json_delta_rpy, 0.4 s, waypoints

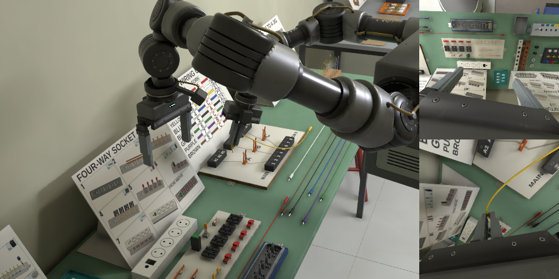R 610 23 182, 14 30 -94, -56 -76 -33, 7. L 450 471 429, 0 0 -100, 0 100 0, 110. Base. Camera -252 1170 998, 56 -67 -49, -78 -62 -5

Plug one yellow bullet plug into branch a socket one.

{"right": {"position": {"x": 56.1, "y": -25.9, "z": 6.7}, "rotation": {"roll": -14.1, "pitch": -16.3, "yaw": 17.0}, "grip": 0.00}, "left": {"position": {"x": 0.0, "y": -0.5, "z": 0.2}}}
